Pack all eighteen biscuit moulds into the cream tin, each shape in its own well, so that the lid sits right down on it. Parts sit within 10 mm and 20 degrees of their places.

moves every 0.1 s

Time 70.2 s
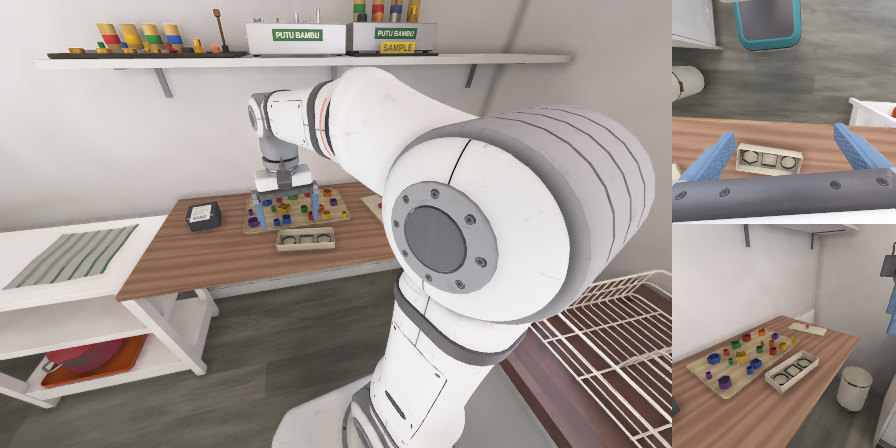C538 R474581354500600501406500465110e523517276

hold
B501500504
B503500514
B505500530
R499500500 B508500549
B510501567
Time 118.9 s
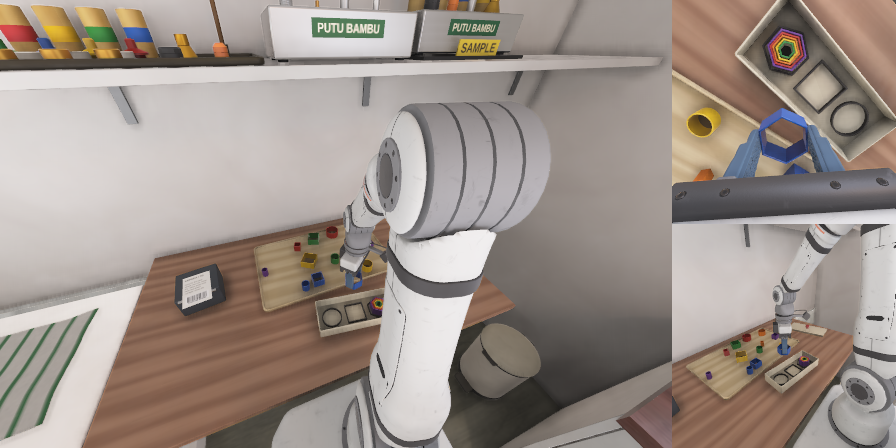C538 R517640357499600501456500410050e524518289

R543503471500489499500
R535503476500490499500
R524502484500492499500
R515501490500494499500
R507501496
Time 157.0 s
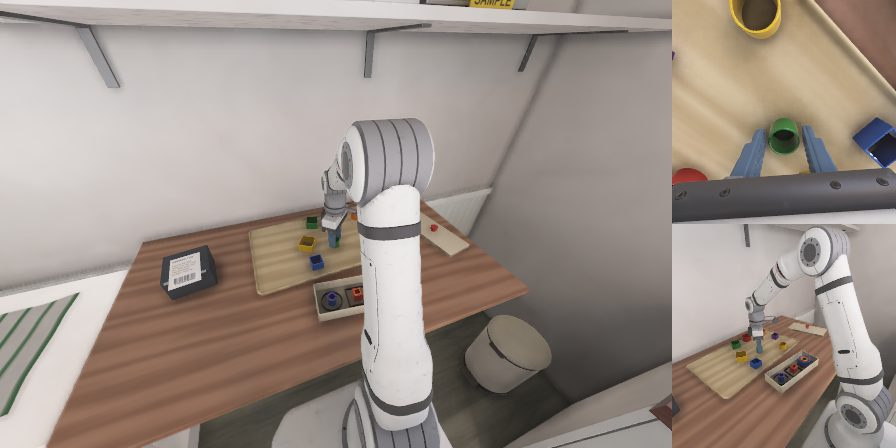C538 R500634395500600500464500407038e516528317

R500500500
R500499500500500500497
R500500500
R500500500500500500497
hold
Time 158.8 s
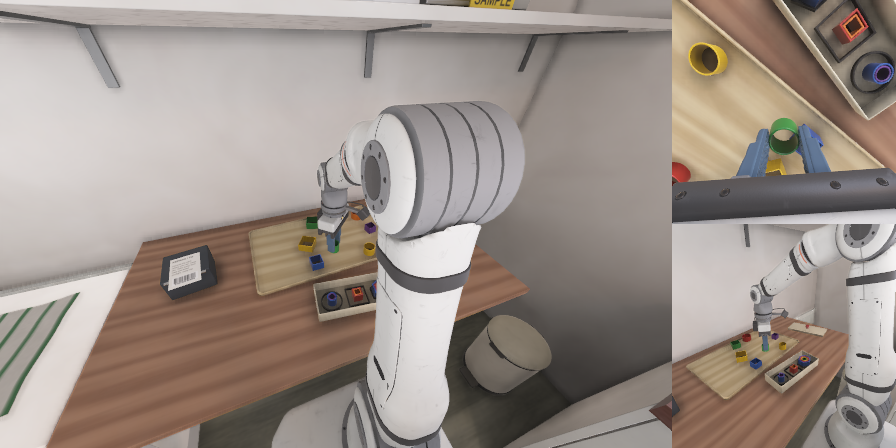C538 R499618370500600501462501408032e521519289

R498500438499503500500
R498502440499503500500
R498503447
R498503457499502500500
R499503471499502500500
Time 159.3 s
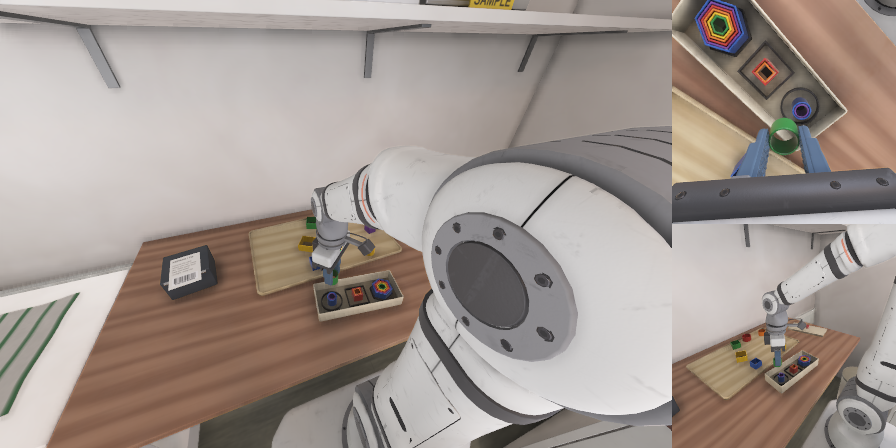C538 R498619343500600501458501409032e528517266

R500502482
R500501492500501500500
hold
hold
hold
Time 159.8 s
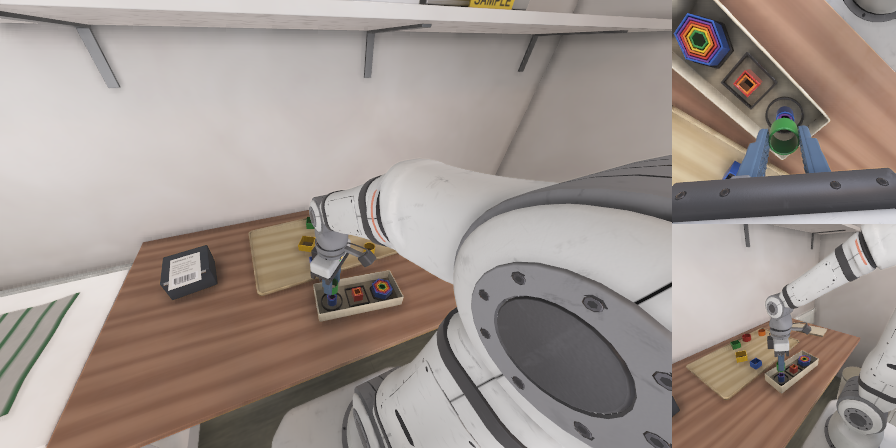C538 R499620338500600501456501410032e530518262

R500500500
hold
hold
R500506499
R500512499
R500518499
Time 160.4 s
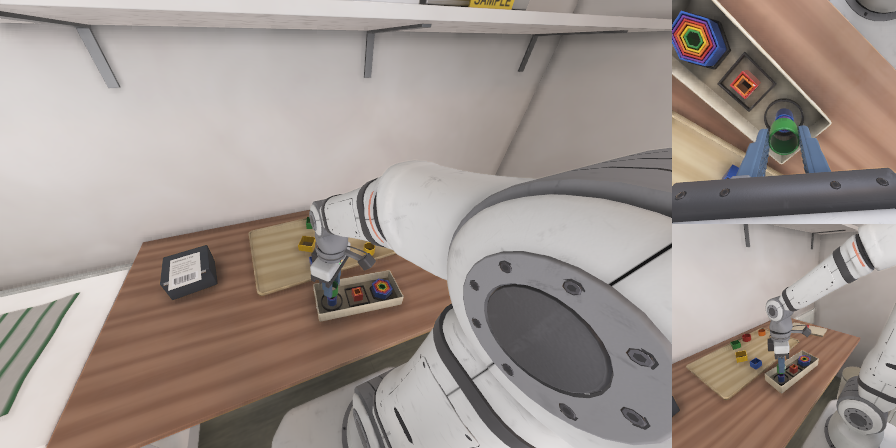C538 R498623338500600501456501410032e529518263

R500519499
R500519500
R500519500
R500518500
R500515500500500500509
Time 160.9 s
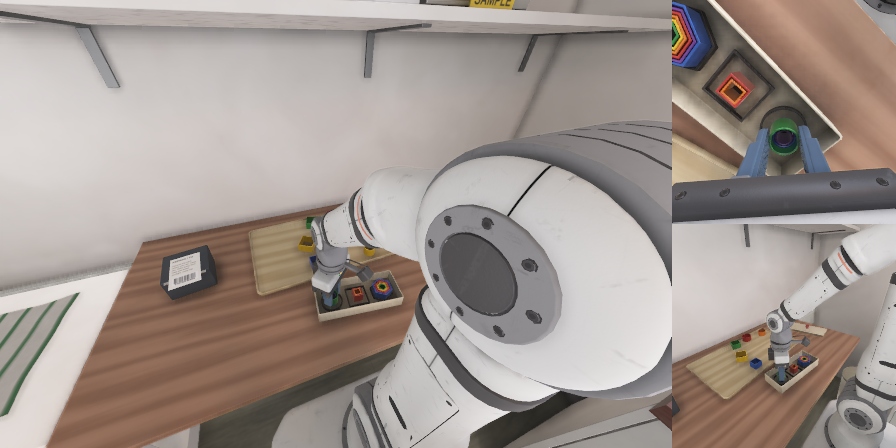C538 R498633338500600501456501410032e527517269

R500509500
hold
hold
hold
hold
R500495500
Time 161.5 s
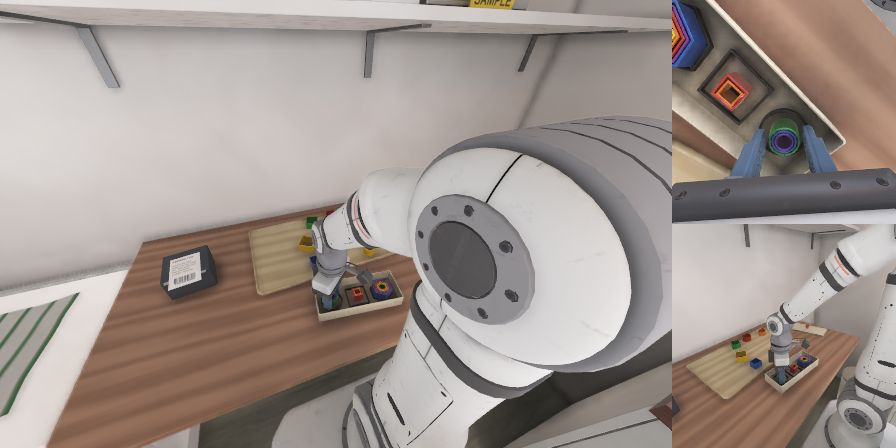C538 R498634338500600501456501410041e526517271

R500489500
R501481501
R502477504
R507480516500502500500
R512485529500504500500
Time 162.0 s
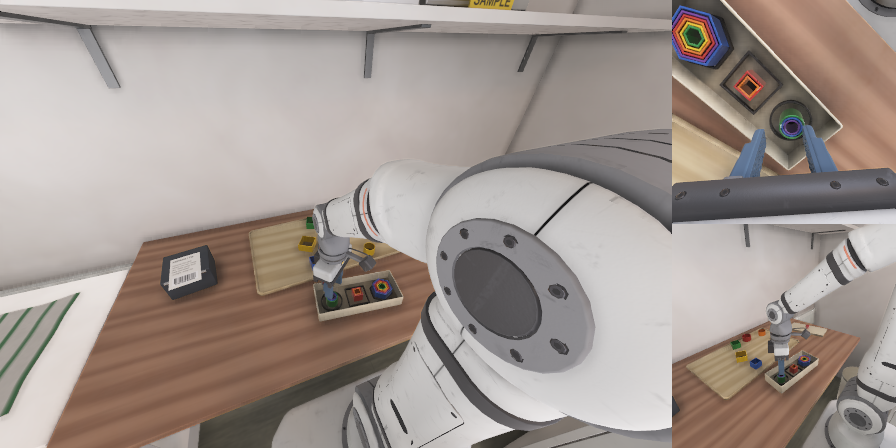C538 R500625342500600501455501411041e528517267

R518492541500507500500
R522496548500509500500
R524499552500510500500
R524500553500510500500
R524500552500511500500
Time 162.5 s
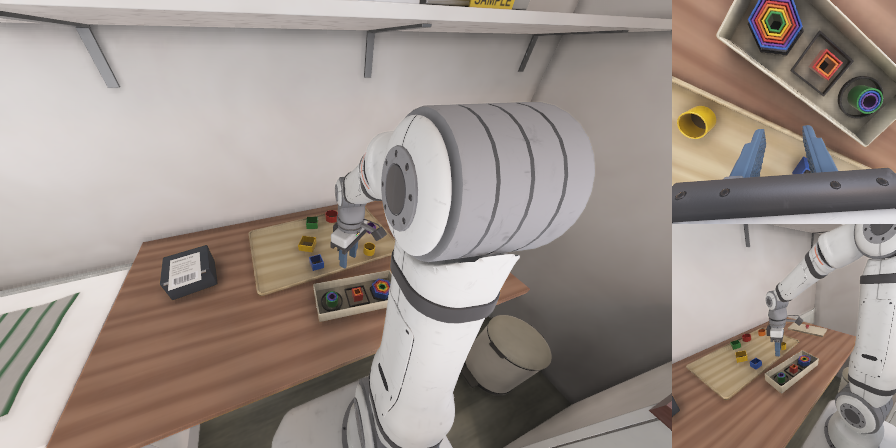C538 R511623366499600500441500419041e523518284

R524500552500511499500
R524501552501510499500
R524501552501510499500
R524501552501510500500
R524501552500510500500
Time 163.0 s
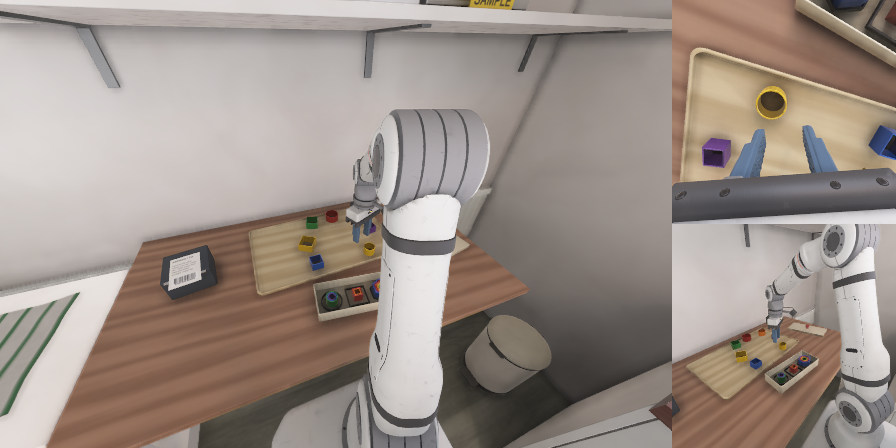C538 R522624392500600500428500431041e524523307

R523504551500510500500
R522506549501511500500
R519508542501511500500
R515508534501510499500
R510506522500508499500
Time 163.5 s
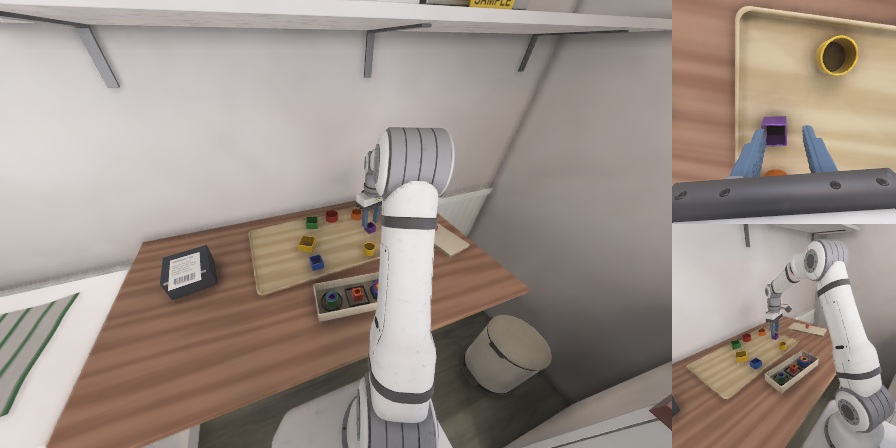C538 R532627413500600500417500445041e527532326

R506504513501506500500
R503502506
hold
hold
hold
R500505499
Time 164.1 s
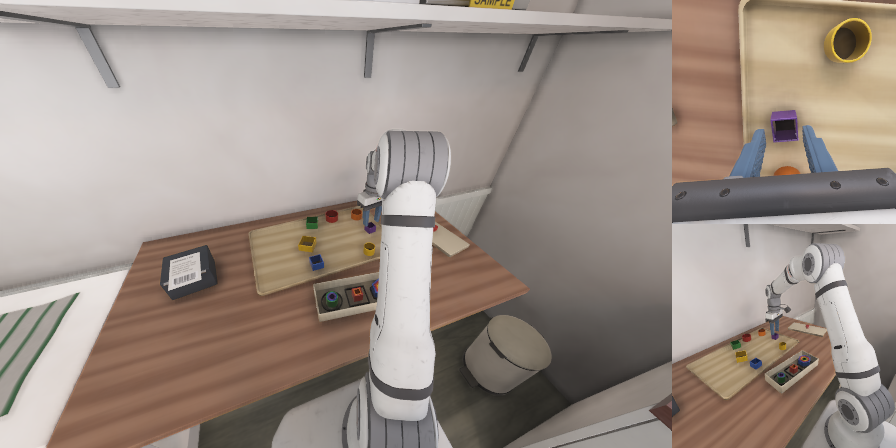C538 R533628415500600501415500448041e528534329

R500511498500500500497
R500515498
R500514499500500500497
R500509500
R500504500500500500497
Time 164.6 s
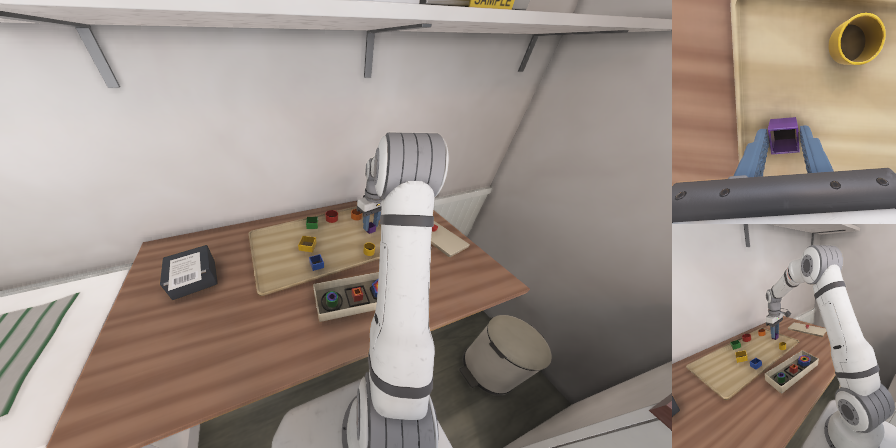C538 R533633415500600501415500448036e528535331

hold
R500500500500500500497
hold
hold
hold
R500495500
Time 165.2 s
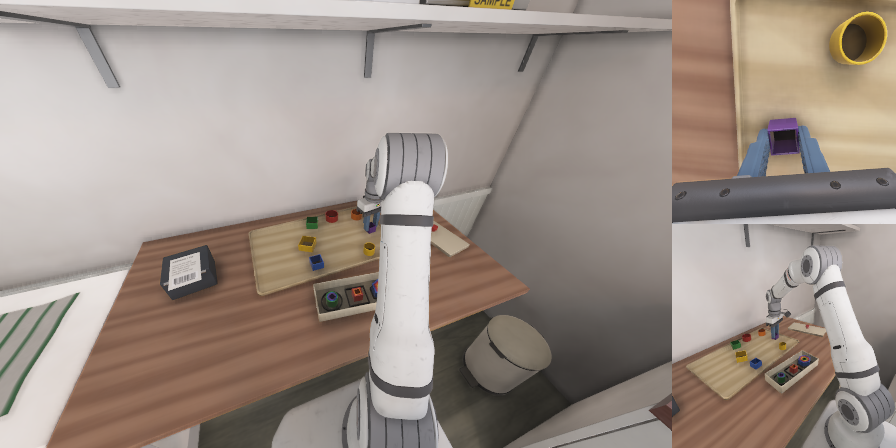C538 R533634415500600501415500448031e528535331

R500488500
R500477499
R499470496
R496469485500501500500
R493474471500503500500
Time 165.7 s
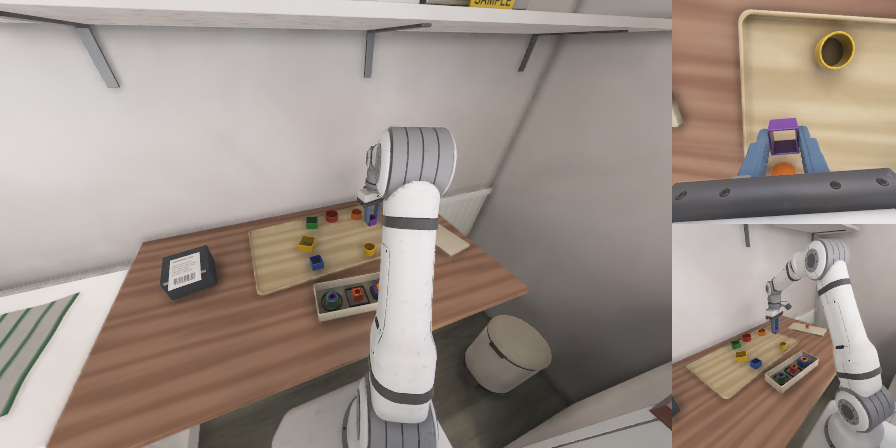C538 R532622411500600501414500449031e528532325

R489483457499504500500
R487491448499506500500
R486497444499506500500
R487498443500506500500
R487499443500506500500
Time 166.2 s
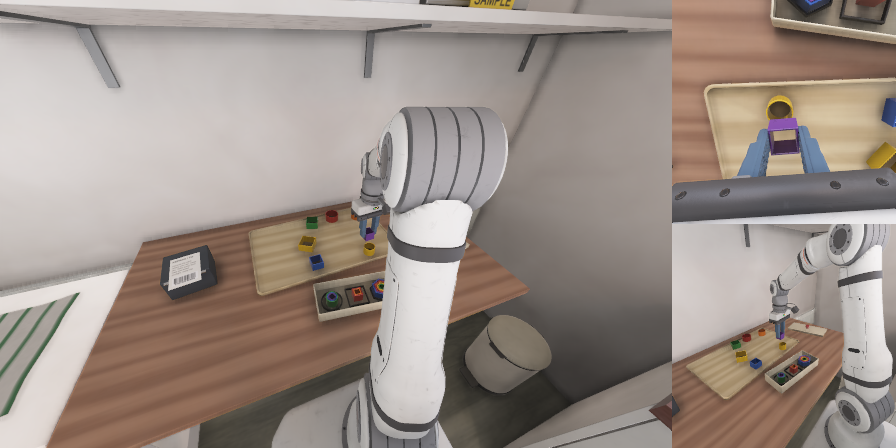C538 R526618385500600501410501457031e525522303

R486499444500507500500
R486500444499507500500
R486500444499506500500
R487501444499506500500
R487501446500506500500
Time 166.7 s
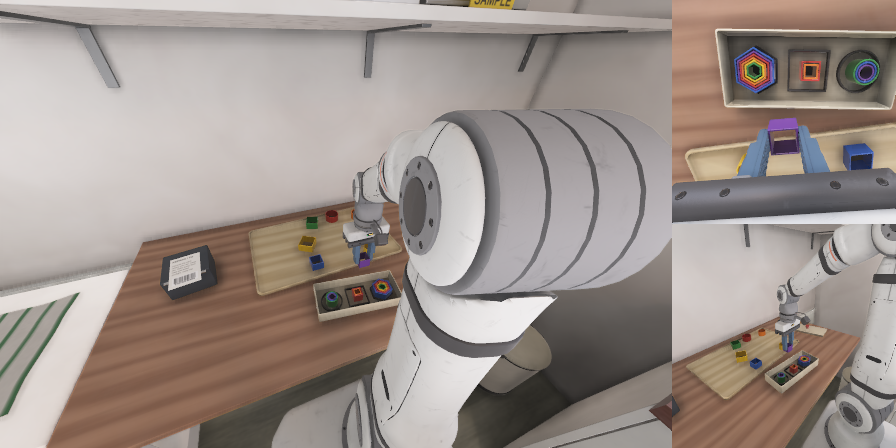C538 R519619357501600501405501468031e525517277

R488502453499507500500
R490503462499506500500
R493503474499505500500
R496502484500504501500
hold
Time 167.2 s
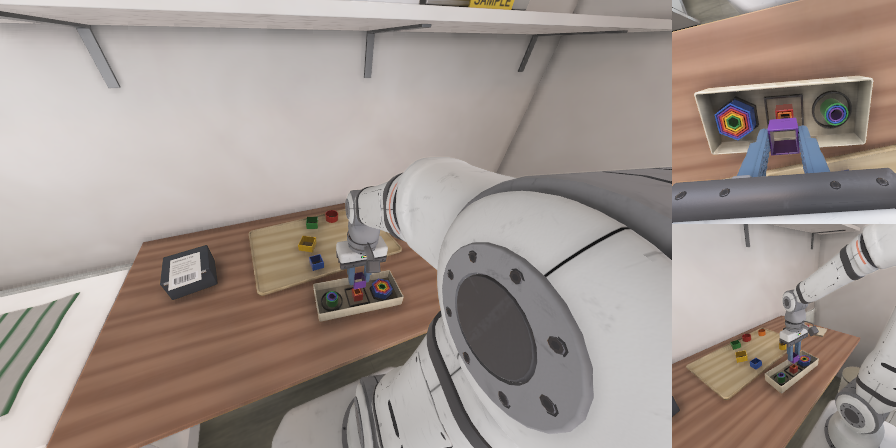C538 R516620342500600501403501477031e527518261

R500500499
R500500500499500500500
hold
hold
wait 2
R500506499
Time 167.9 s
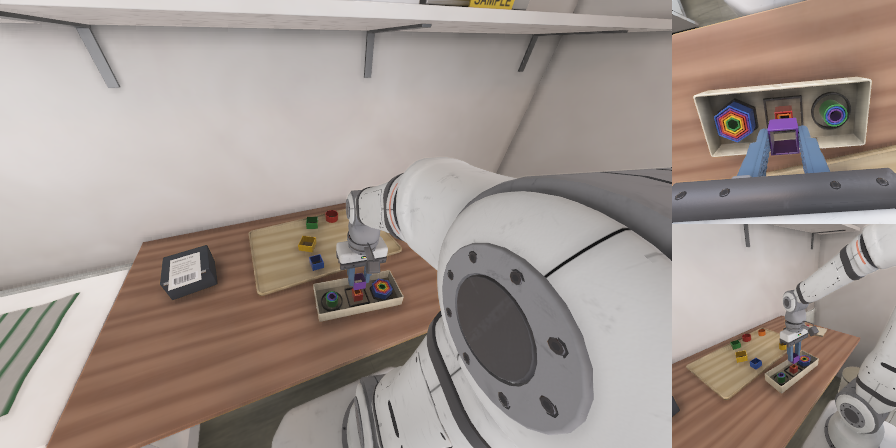C538 R516620342500600500403500477031e527518261

R500512499
R500517498
R500519499
R500520500
R500519500
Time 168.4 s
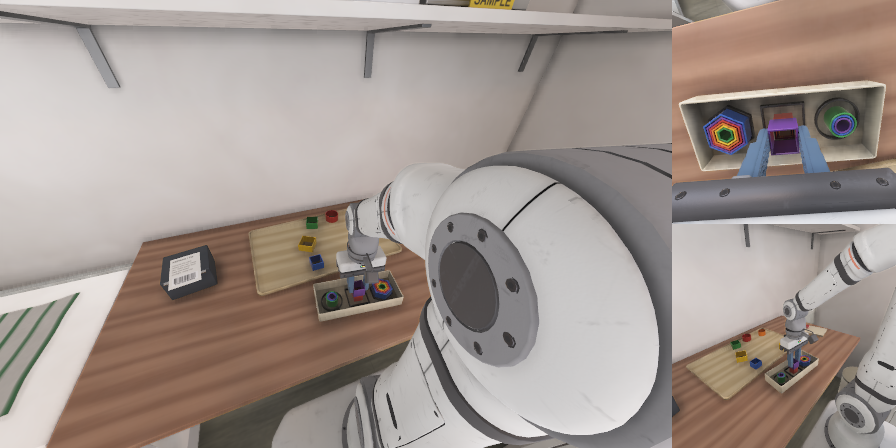C538 R516628342500600500403500477031e526517266

R500517500
R500515500500500500508
R500509500
hold
hold
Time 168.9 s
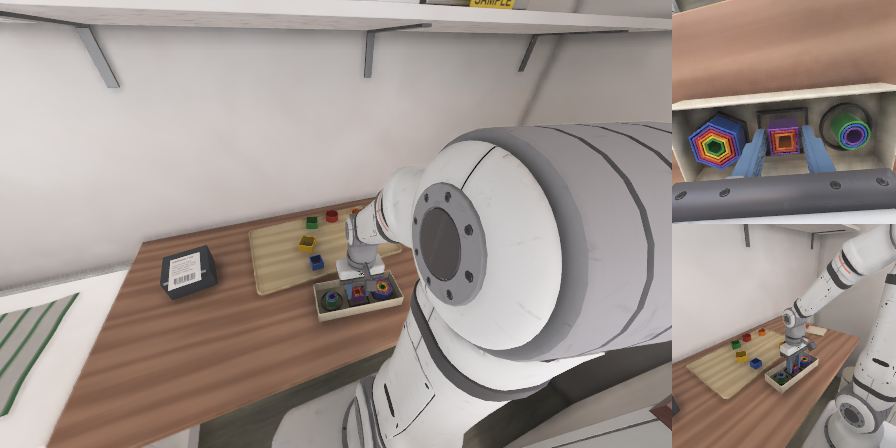C538 R516634342500600500403500477039e526517270

R501500500
hold
R500500500
hold
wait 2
R500495500
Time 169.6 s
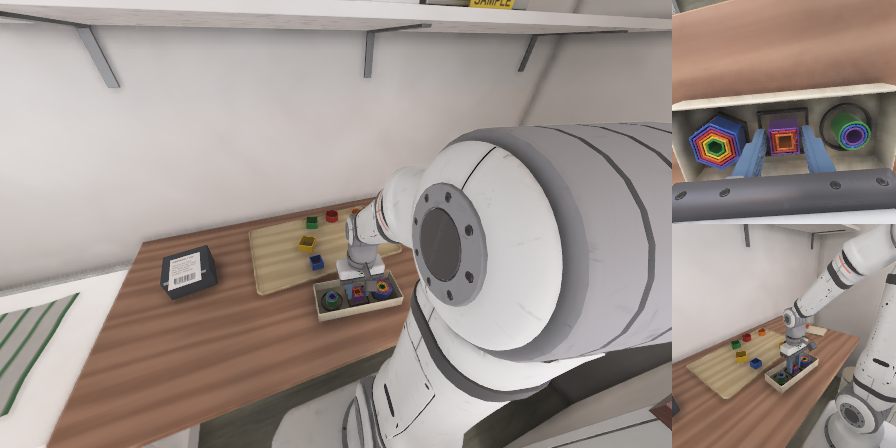C538 R516634342500600500403500477039e526517270

R500490500
R500483501
R501479504500500500512
R504479514
R508484526
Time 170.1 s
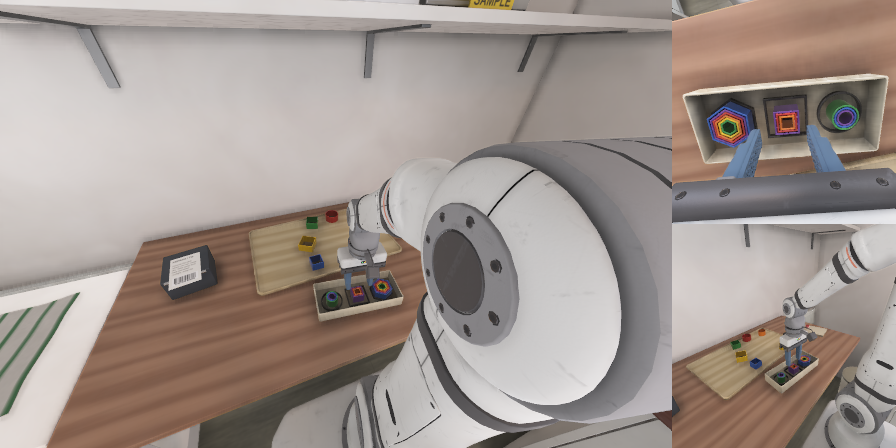C538 R517625345500600500403500477051e526517267

R512491539
R514496547
R515499551
R516502552
R516504551
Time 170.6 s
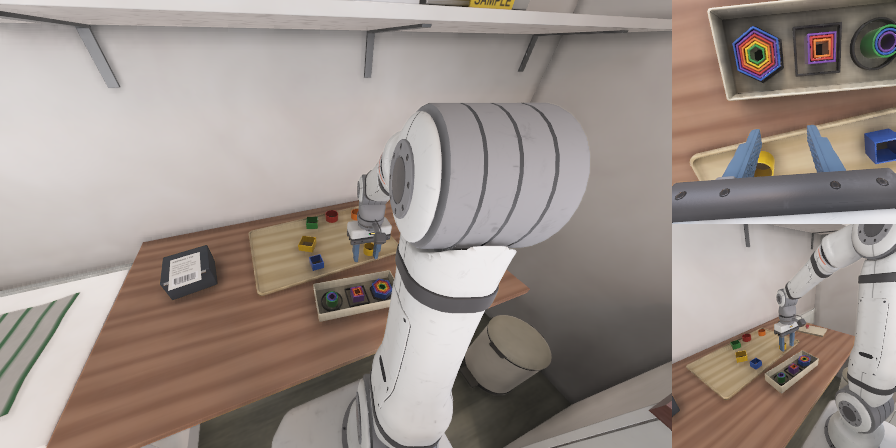C538 R524624369500600500403500477051e525518287

R515507549
R512508541
R510508532
R506505521
R504503513
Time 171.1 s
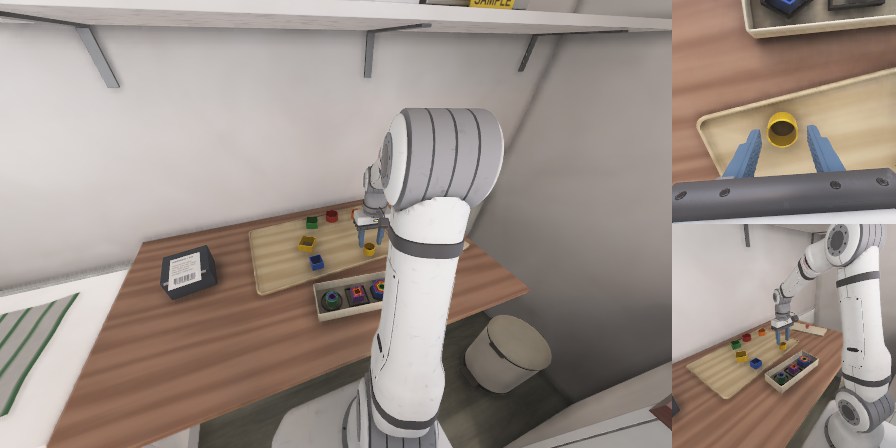C538 R528627385500600500403500477051e526522305

R501501506
hold
R500500500
hold
hold
R500506499
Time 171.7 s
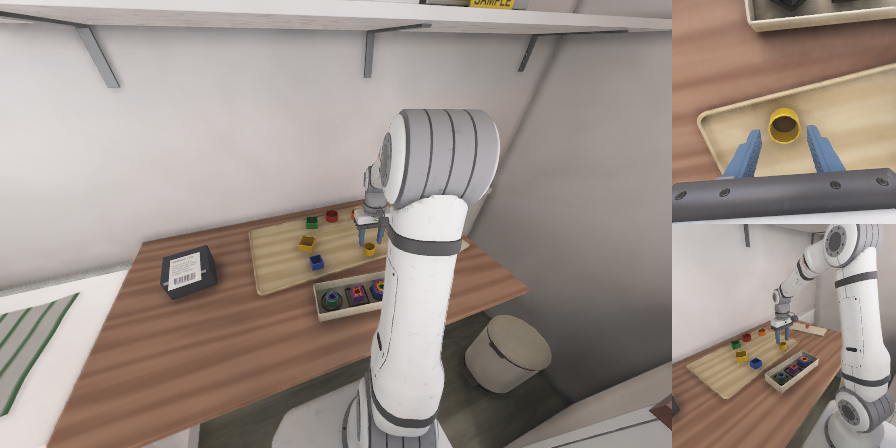C538 R529628387500600500403500477051e526523306

R500512499500500500497
R500516499
R500514500500500500497
R500509499
R500504500501500500497
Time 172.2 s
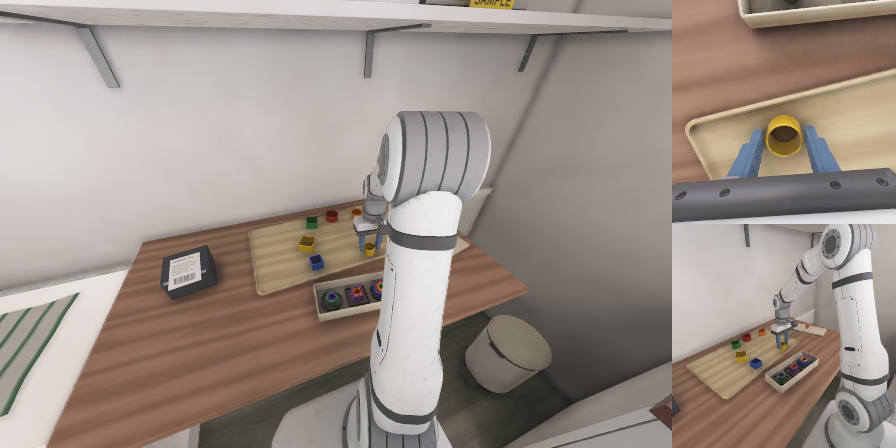C538 R529634386500600500403500477042e526524309

hold
R500500500500500500497
hold
R500500500500500500497
hold
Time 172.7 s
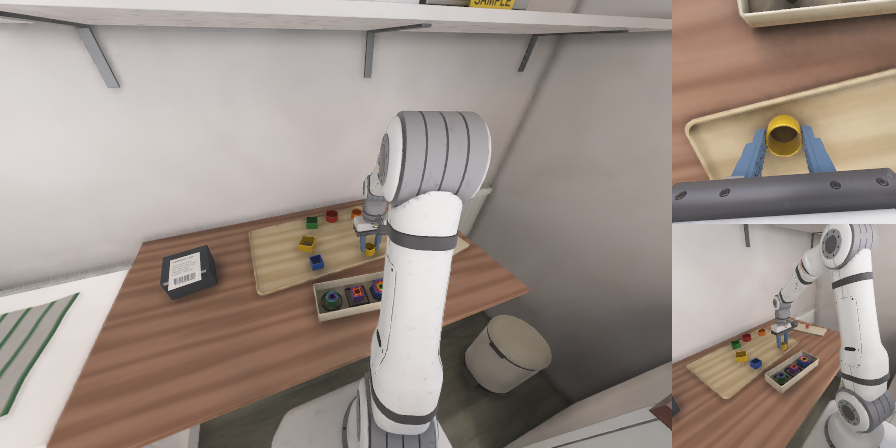C538 R529634386500600501403500477039e526524309

hold
R500494500
R500486499
R499475499
R497468495
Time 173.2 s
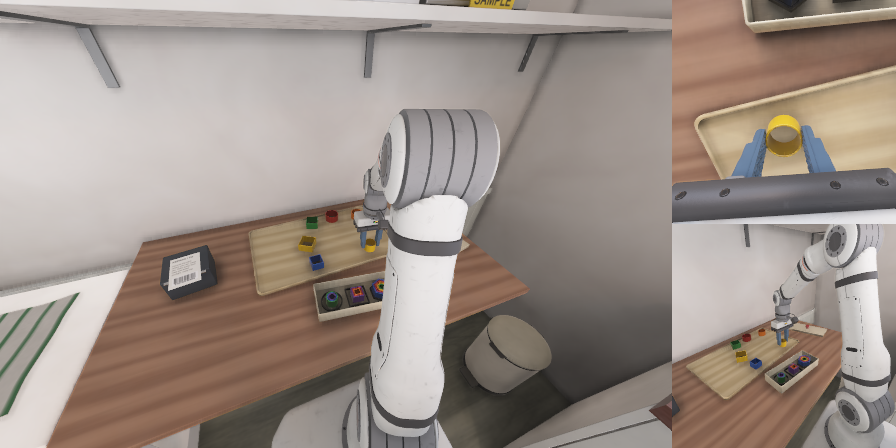C538 R529627386500600501403500477039e526523306

R489469484
R481475470
R473485458
R469492451
R466498448
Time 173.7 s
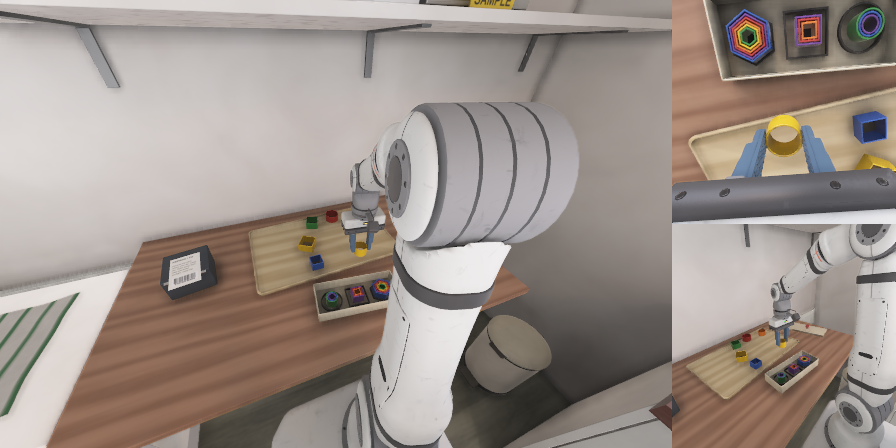C538 R517618368501600501403501477039e524518288

R466500448499500500500
R466501448
R467502449
R471503455
R476504463
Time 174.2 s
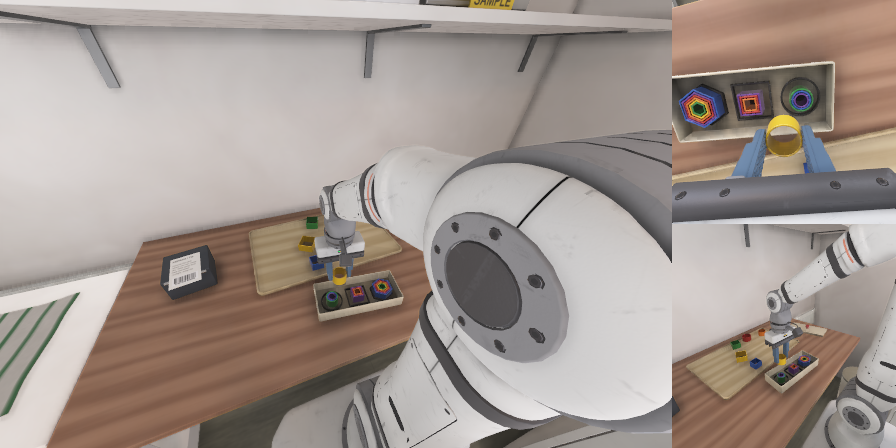C538 R502619344501600501403501477039e527517267

R483503475
R490502484
R495501493
R498501498
hold
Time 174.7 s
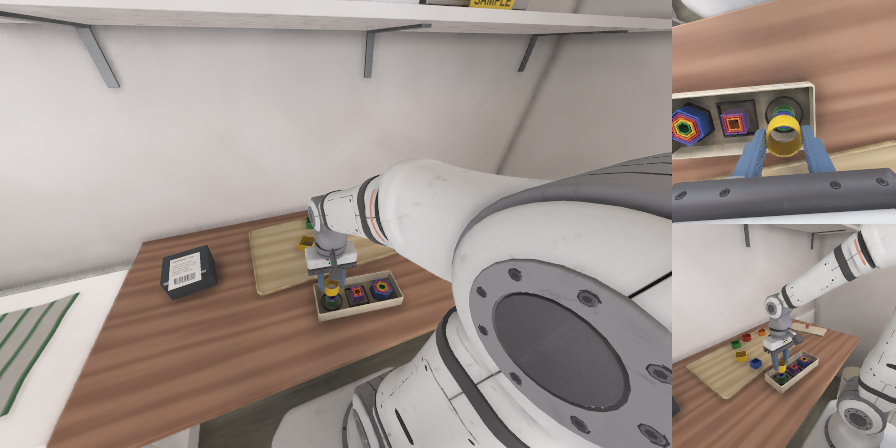C538 R498620338501600500403501477039e530518262

hold
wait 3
R500506500
R500513499
R500518499
R500519499
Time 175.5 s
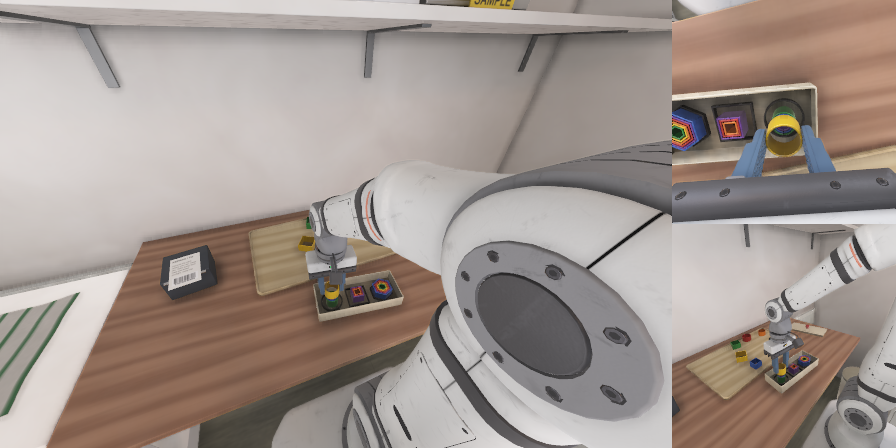C538 R498624338500600500403500477039e529517265

R500519500
R500519500
R500518500
R501515500500500500509
R500509500
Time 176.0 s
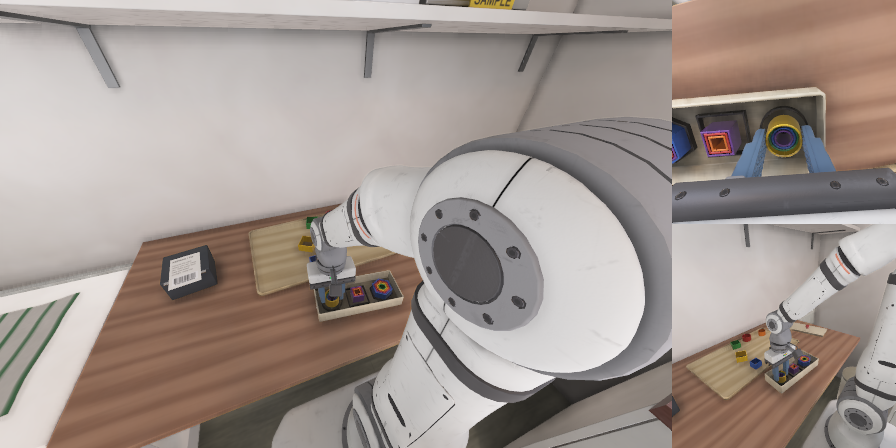C538 R498633338500600500403500477042e526517271

R500503500
hold
hold
hold
R500495500
R500490500
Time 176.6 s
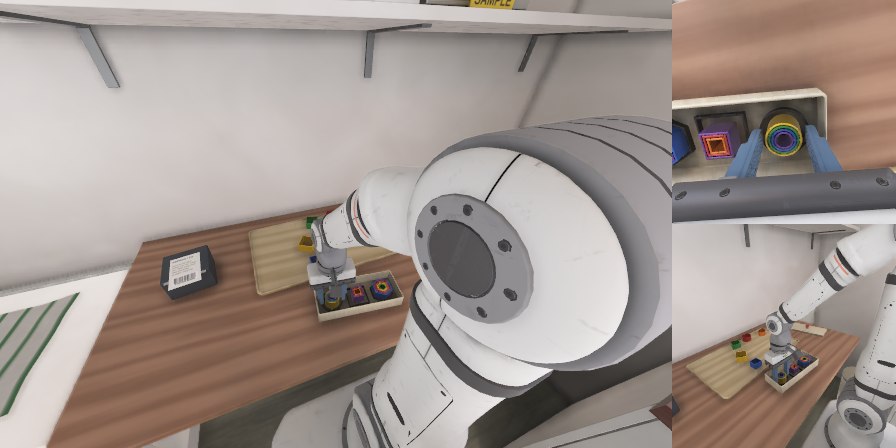C538 R498633338500600500403500477048e526517271

R500482501
R499477504
R495478514500499500500
R490484525500498500500
R485492538500496500500
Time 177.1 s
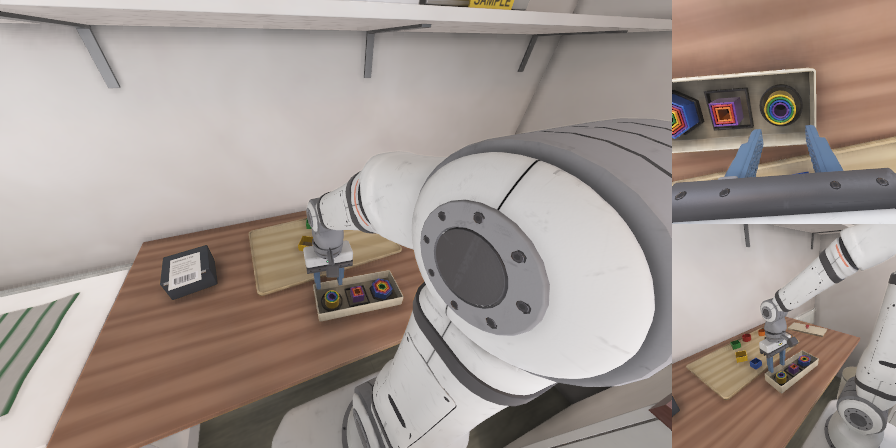C538 R496624344500600500403500475048e526517270

R482498545500495500500
R482503549500495500500
R482506547500495500500
R485508540501495500500
R488508531501495500500
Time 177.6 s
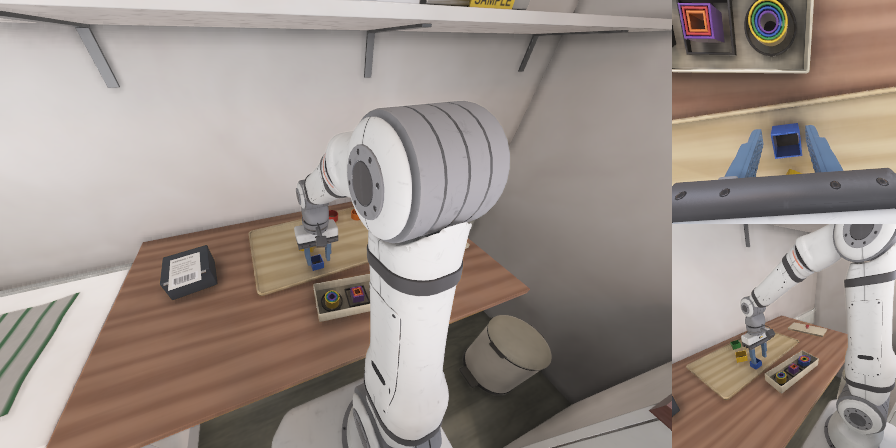C538 R487626366501600500406501466048e517519291

R492506520501496500500
R495504512500497500500
R498501505
R500500502500499501500
hold
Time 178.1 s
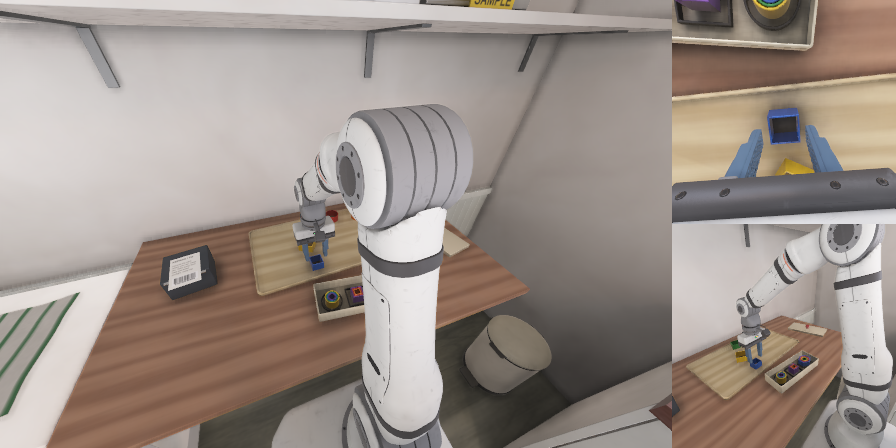C538 R485627371500600500407500463048e515521298

hold
hold
R500506499
R500513499500500500497
R500517499
R500514500
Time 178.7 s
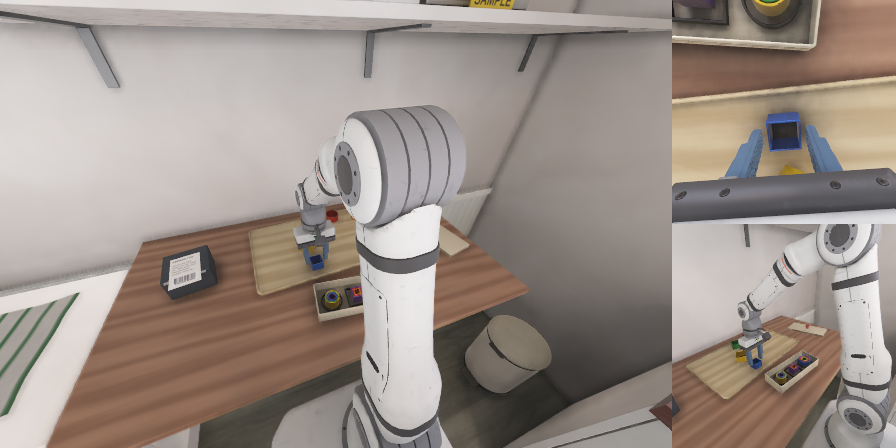C538 R485632371500600500407500463045e514521299

R500508500501500500497
hold
R500500500500500500497
hold
R500500500500500500497
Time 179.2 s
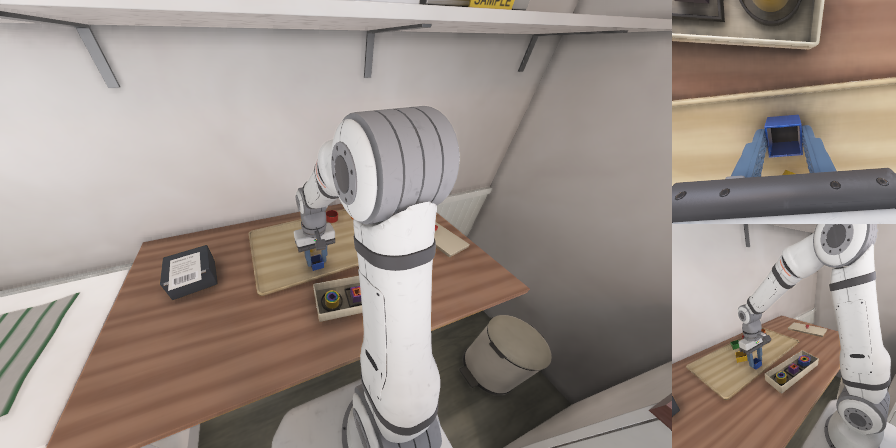C538 R485634371500600500407500463039e514522301

hold
hold
hold
R500495500
R500488500
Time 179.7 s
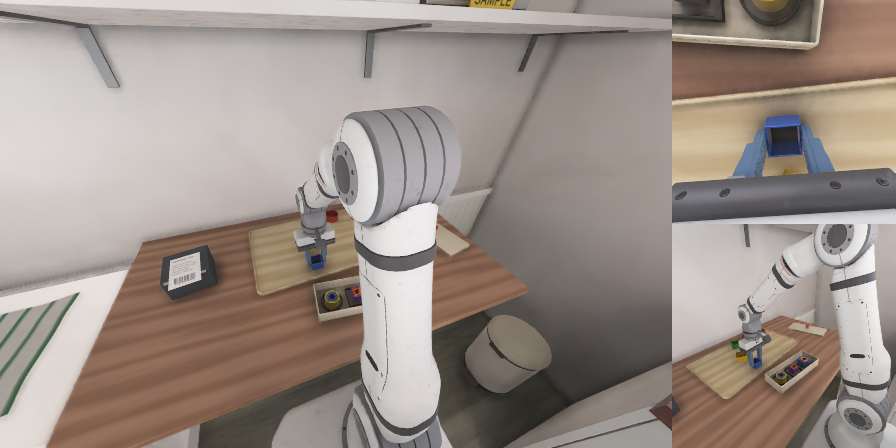C538 R485633371500600501407500463037e514521300

R501476499
R503468497
R512467489500501500500
R523474479500502500500
R534485468500504500500
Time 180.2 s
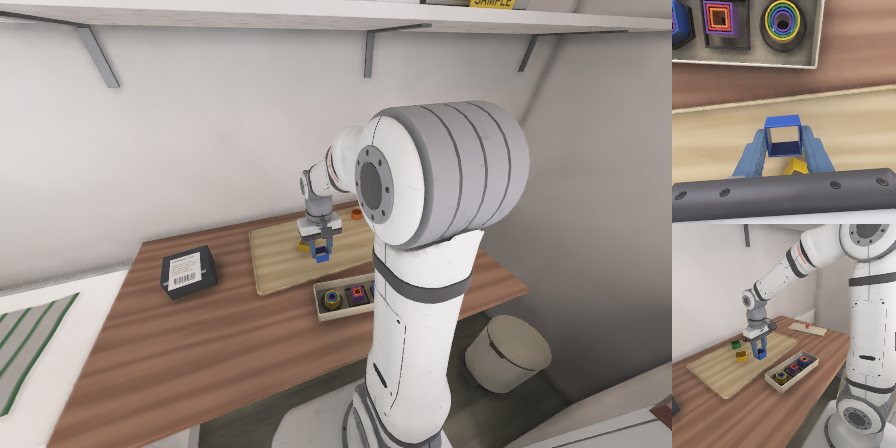C538 R491619365500600501407500464038e519519289

R540493462500505500500
R542499459499505499500
R542501460499505499500
R537503465500505499500
R530504471500505500500
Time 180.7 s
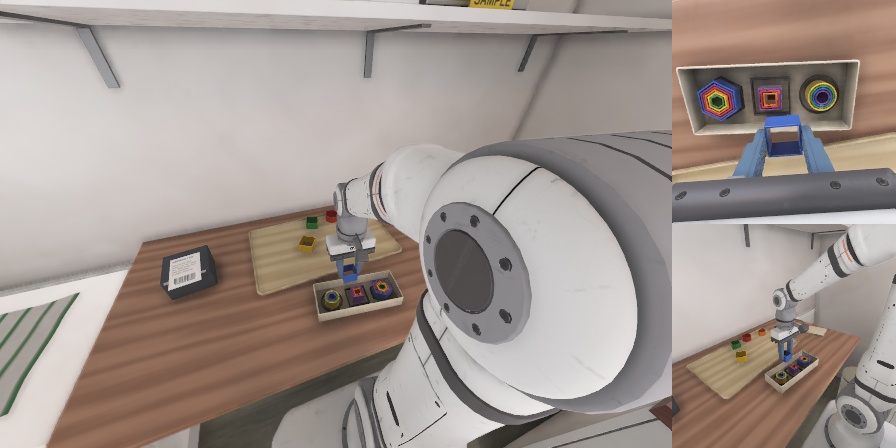C538 R511619347500600501404500473037e526517268

R520503480500505500500
R513502488
R506501495499502499500
hold
hold
